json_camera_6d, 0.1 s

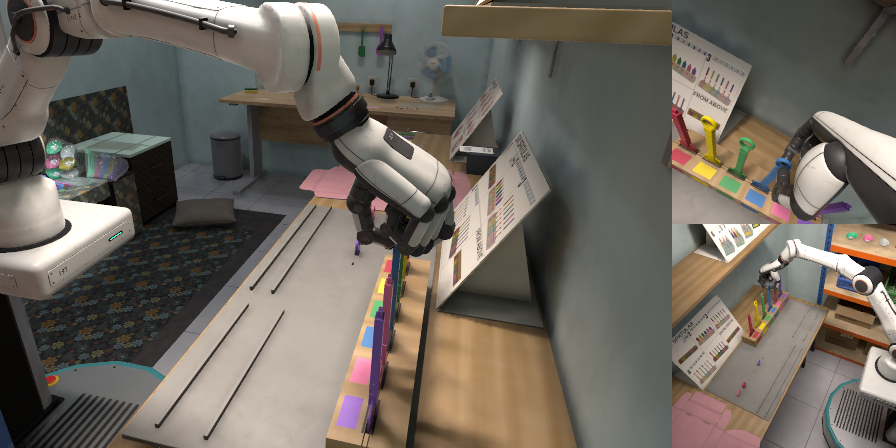R 83 37 627, -3 82 57, 97 17 -18, 0, tips 24 52 154, 26 78 157, 10 64 89, -14 61 79, -31 59 72. Base. Camera 1315, 3 -91 -42
{"arm": {"position": [0.083, 0.037, 0.627], "rotation": [0.246, -0.550, 0.798, 0.969, 0.168, -0.183], "gripper": 0.000, "thumb": [0.024, 0.052, 0.154], "index": [0.026, 0.078, 0.157], "middle": [0.010, 0.064, 0.089], "ring": [-0.014, 0.061, 0.079], "little": [-0.031, 0.059, 0.072]}, "base": [0.000, 0.000, 0.000]}

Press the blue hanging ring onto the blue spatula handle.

{"arm": {"position": [0.083, 0.037, 0.627], "rotation": [0.247, -0.550, 0.798, 0.969, 0.168, -0.183], "gripper": 0.000, "thumb": [0.024, 0.050, 0.154], "index": [0.026, 0.081, 0.157], "middle": [0.010, 0.064, 0.088], "ring": [-0.014, 0.061, 0.079], "little": [-0.031, 0.059, 0.072]}, "base": [0.000, 0.000, 0.000]}
